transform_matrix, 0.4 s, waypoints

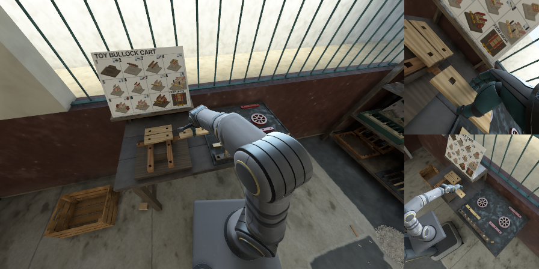R 482 188 938, 1 -1 -100, 98 22 0, 47, tips 13 8 105, 18 68 105, 3 68 105. Base. Camera 17 157 1448, 65 -2 -76, -3 -100 0
matrix: -0.217 0.976 0.006 0.482 0.976 0.217 -0.010 0.188 -0.011 0.003 -1.000 0.938; gripper: 0.047; thumb: 0.013 0.008 0.105; index: 0.018 0.068 0.105; middle: 0.003 0.068 0.105
base: 0.000 0.000 0.000

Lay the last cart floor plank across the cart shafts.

matrix: -0.216 0.976 0.005 0.430 0.976 0.216 -0.005 0.312 -0.006 0.004 -1.000 0.917; gripper: 0.032; thumb: 0.013 0.022 0.103; index: 0.018 0.059 0.104; middle: 0.003 0.062 0.104
